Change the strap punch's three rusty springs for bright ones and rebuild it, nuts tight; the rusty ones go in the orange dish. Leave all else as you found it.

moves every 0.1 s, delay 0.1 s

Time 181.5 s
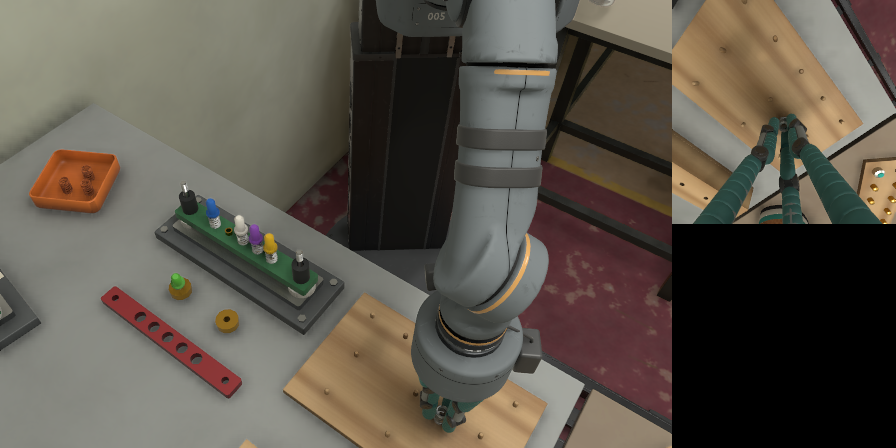C550 R530675322500600500558500581015e532559364

R500483500
R500471501501500500500
R499462502
R494455505502500499500
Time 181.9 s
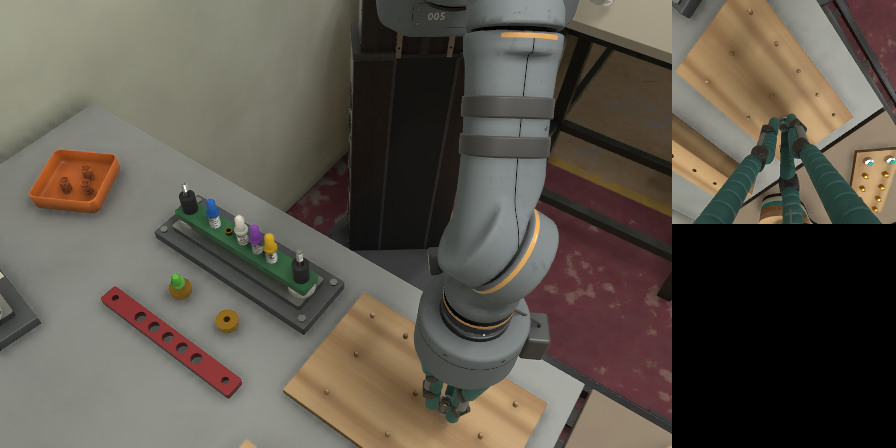C550 R530665322500600500558500581015e532554366

R488456510503500498500
R481466516503500498500
R474479521503500498500
R468490526503500498500
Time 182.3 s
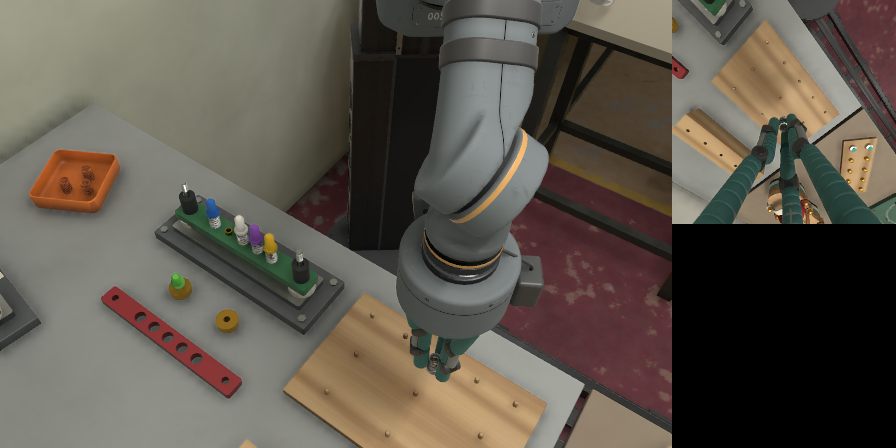C550 R524649327502600503558497581015e528542373

R462497531503500499500
R460500534503500499500
R460500534503501498500
R460500533503501498500
